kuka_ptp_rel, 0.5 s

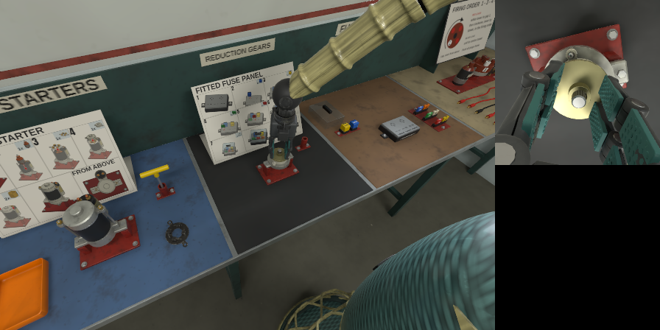R joints 140 6 31 112 -37 -40 81, 653 -6 111, 0 0 -100, -50 -87 0, 39. Torso joints 564. Camera 174 343 730, 58 -27 -77, -43 -90 -1

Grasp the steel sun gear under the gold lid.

PTP_REL {A1 2.26, A2 1.64, A3 1.58, A4 -0.02, A5 0.64, A6 -3.29, A7 -0.28}
GRIP(39.5)
